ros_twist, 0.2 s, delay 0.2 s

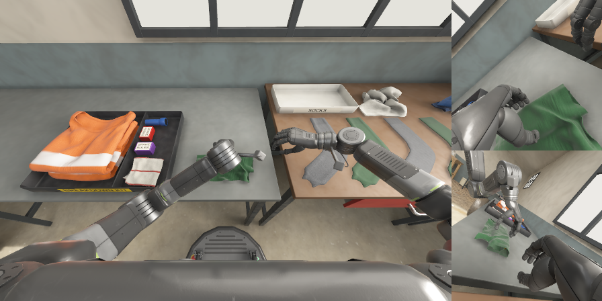R 442 -211 71, 16 50 -85, 27 80 53, 24, tips 15 27 125, 21 66 125, 4 67 125, -13 66 122, -27 69 109. L 414 -11 41, 4 0 -100, -100 0 -4, 58, tips 15 -10 125, 21 -83 125, 4 -83 125, -13 -84 122, -28 -86 109. Base. Head 0 52. Camera 90 -2 562, 58 0 -82, 0 -100 0

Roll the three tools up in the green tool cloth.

right_twist: {linear: {x: 0.000, y: 0.000, z: 0.000}, angular: {x: 0.00, y: 0.00, z: 0.00}}
right_gripper: {position: 0.024}
right_thumb: {thumb_x: 0.000, thumb_y: 0.000, thumb_z: 0.000}
right_index: {index_x: 0.000, index_y: 0.000, index_z: 0.000}
right_middle: {middle_x: 0.000, middle_y: 0.000, middle_z: 0.000}
right_ring: {ring_x: 0.000, ring_y: 0.000, ring_z: 0.000}
right_little: {little_x: 0.000, little_y: 0.000, little_z: 0.000}
left_twist: {linear: {x: 0.001, y: 0.000, z: -0.020}, angular: {x: -0.02, y: 0.00, z: 0.00}}
left_gripper: {position: 0.057}
left_thumb: {thumb_x: 0.000, thumb_y: 0.000, thumb_z: 0.000}
left_index: {index_x: 0.000, index_y: 0.000, index_z: 0.000}
left_middle: {middle_x: 0.000, middle_y: 0.000, middle_z: 0.000}
left_ring: {ring_x: 0.000, ring_y: 0.000, ring_z: 0.000}
left_little: {little_x: 0.000, little_y: 0.000, little_z: 0.000}
cmd_vel: {linear: {x: 0.000, y: 0.000}, angular: {z: 0.00}}
head: {pan: 0.00, tilt: 0.00}
